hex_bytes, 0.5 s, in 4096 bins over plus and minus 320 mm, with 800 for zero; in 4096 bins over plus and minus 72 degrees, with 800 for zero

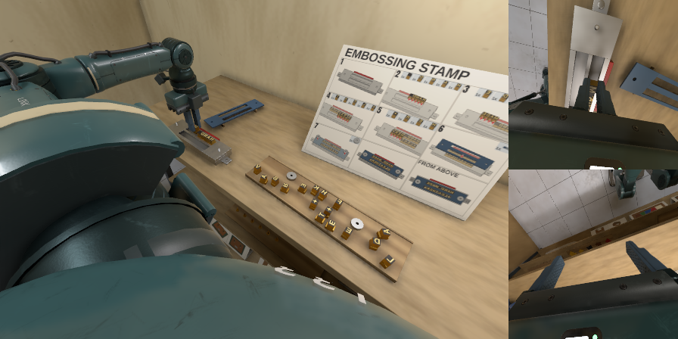R 438 184 -236, 0 100 0, -65 0 76, 110. L -188 389 555, 0 100 0, 64 0 77, 13. Base. Head 49 47. Camera 441, 0 73 68, 100 0 0

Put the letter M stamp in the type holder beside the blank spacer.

8008008008008008000007F47FF846800800800FFF800800800800800
